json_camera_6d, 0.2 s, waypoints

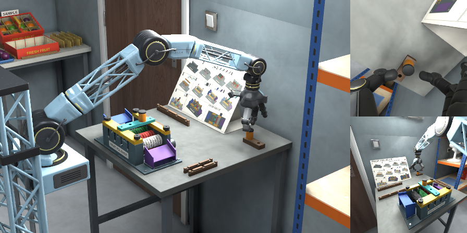R 321 45 2474, 0 92 39, 40 -36 85, 49, tips 0 -37 158, 30 124 157, 0 35 160, -30 125 157. Base. Camera 1104, 0 -92 -40
{"arm": {"position": [0.321, 0.045, 2.474], "rotation": [-0.919, -0.152, 0.365, 0.395, -0.357, 0.847], "gripper": 0.049, "thumb": [0.000, -0.037, 0.158], "index": [0.030, 0.124, 0.157], "middle": [0.000, 0.035, 0.160], "ring": [-0.030, 0.125, 0.157]}, "base": [0.000, 0.000, 0.000]}

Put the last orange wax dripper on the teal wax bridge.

{"arm": {"position": [0.320, 0.053, 2.478], "rotation": [-0.919, -0.152, 0.365, 0.395, -0.357, 0.846], "gripper": 0.046, "thumb": [0.000, -0.036, 0.158], "index": [0.030, 0.124, 0.157], "middle": [0.000, 0.032, 0.159], "ring": [-0.030, 0.124, 0.158]}, "base": [0.000, 0.000, 0.000]}
